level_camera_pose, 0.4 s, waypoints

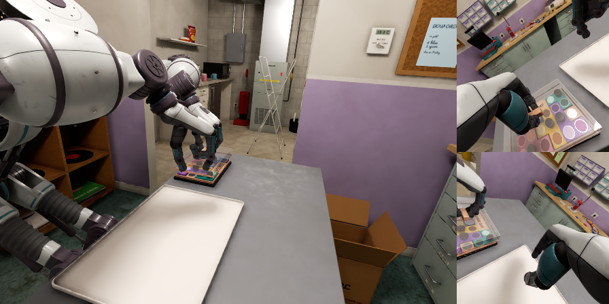R -74 262 567, 0 100 0, 98 0 22, 23, tips 21 28 154, 22 89 155, 9 54 92. L -65 313 834, 0 100 -1, -96 1 29, 10, tips 21 -39 153, 29 -69 154, 5 -70 154. Camera 412, 2 36 93, 100 -6 0
R482565392500600500598500522023t500500500i500500500m500500500 L484578458500600499404501529010t500500500i500500500m500500500

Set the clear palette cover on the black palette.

L484583458500600499404501529000t502478493i500515494m501507497
